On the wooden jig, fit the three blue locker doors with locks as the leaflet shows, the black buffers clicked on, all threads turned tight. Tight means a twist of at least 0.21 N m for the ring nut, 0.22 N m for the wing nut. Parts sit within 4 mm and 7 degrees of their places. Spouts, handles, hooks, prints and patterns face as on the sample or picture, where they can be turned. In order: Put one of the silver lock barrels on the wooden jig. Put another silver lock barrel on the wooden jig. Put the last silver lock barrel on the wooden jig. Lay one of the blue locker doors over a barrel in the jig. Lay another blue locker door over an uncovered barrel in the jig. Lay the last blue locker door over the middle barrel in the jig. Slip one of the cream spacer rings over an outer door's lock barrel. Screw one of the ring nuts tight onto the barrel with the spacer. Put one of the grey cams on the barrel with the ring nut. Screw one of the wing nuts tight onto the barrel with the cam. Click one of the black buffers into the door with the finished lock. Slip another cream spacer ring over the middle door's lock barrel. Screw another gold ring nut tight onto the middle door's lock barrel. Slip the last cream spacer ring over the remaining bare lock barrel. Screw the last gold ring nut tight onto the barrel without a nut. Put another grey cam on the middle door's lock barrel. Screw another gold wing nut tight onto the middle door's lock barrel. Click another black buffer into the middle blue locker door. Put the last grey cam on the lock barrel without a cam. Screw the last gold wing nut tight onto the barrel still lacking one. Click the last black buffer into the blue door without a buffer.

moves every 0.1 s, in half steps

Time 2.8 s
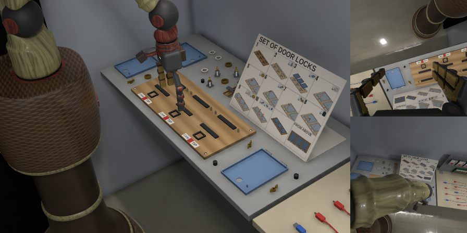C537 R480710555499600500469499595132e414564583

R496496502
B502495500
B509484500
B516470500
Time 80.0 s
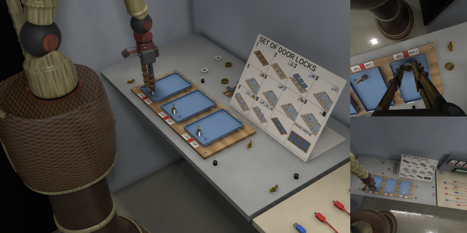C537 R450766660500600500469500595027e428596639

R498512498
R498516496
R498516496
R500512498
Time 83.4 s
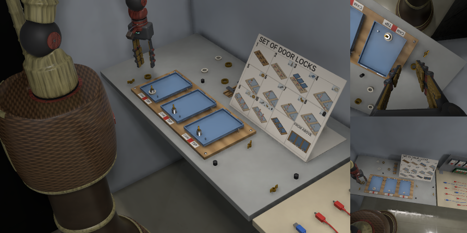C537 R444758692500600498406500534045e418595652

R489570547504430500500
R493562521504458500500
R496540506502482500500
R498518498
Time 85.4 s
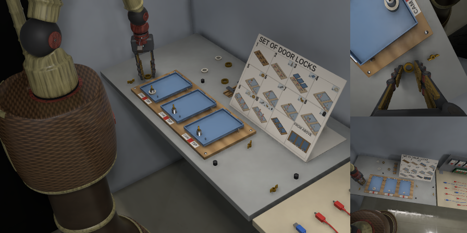C537 R442776699500600499400500499032e421611663

hold
R498498498500500500500
R500498498
hold
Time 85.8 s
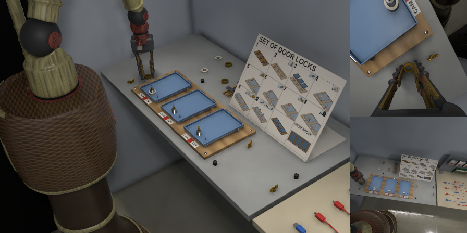C537 R442776699500600499400500499029e421611663

hold
hold
hold
R500486498
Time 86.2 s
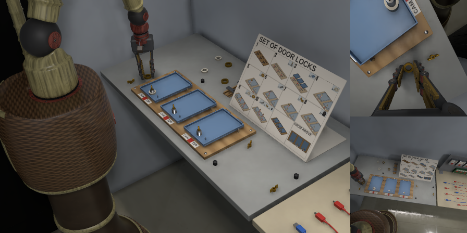C537 R442776699500600499400500499029e421611663

R500470496
R499442492500496500500
R501424482500486500500
R504420470500456500500
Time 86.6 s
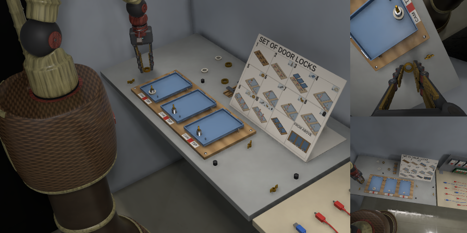C537 R443764697500600500400500491029e419602658

R507432455500426500500
R510450447500410500500
R510466441498404500500
R512480437498402498500
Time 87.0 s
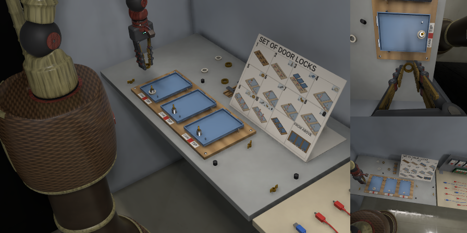C537 R445755686499600500426499433029e418593648

R512486437500400498500
R511492435500400498500
R511498433498400498500
R511504433498400498500
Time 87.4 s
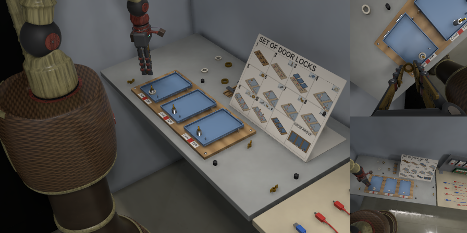C537 R448755673500600500489500401029e420590641

R509510435498402500500
R510522437500410500500
R510532443500424500500
R505532462500450498500
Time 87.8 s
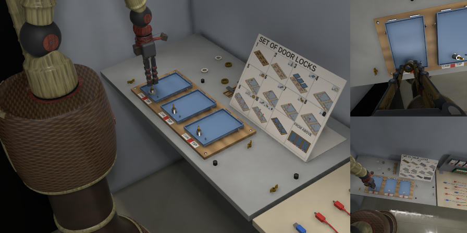C537 R450759662499600500543501410029e425592637

R501526482500478498500
R500514494
R498502498500498500500
R500496498
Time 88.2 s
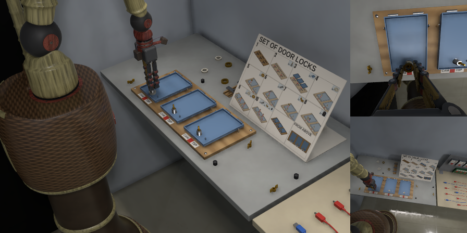C537 R450763660500600500552500415029e427594638

R500496496500500500500
hold
hold
R498504500
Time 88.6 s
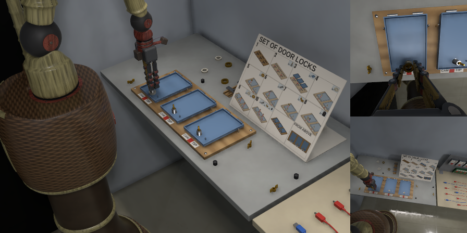C537 R450763660500600500552500414029e427594638

R498510500
R498512498
R500508498
R500506496
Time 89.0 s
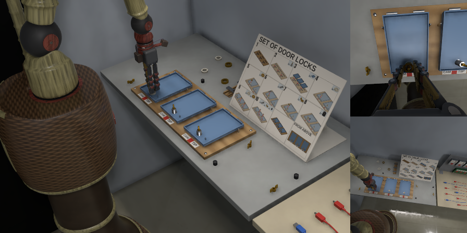C537 R450766660500600500552500414029e428597639

R500504496
R498504498
R498504498
hold
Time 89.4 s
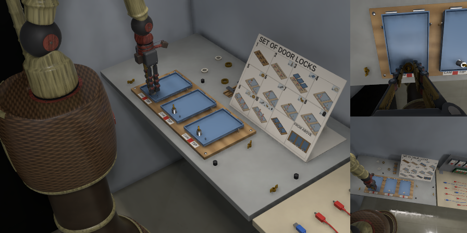C537 R450767660500600500552500414029e429598640

hold
R498500498500546500500
R498500498500592500500
R498500498500614500500
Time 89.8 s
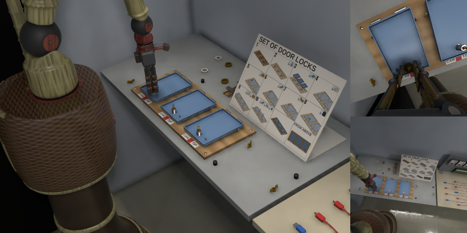C537 R450767660500600500513500401029e429598640

R500500498500616500500
R500500498500616500500
R498500498502618500500
R498500498502618500500
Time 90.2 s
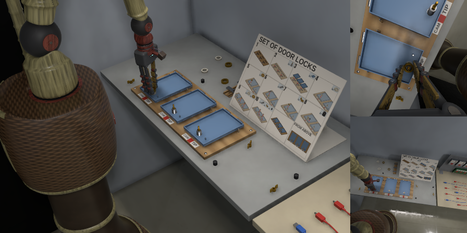C537 R450768660500600500435500424029e429598640

R500500498500618500500
R500500498500618500500
R498500498502616500500
R498500498502616500500
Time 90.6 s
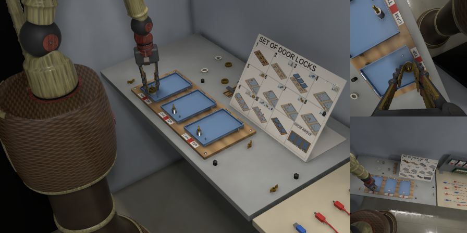C537 R450768660500600500401500487029e429598640

R500500498500618500500
R500500498500618500500
R500500498502616500500
R500500498502616500500
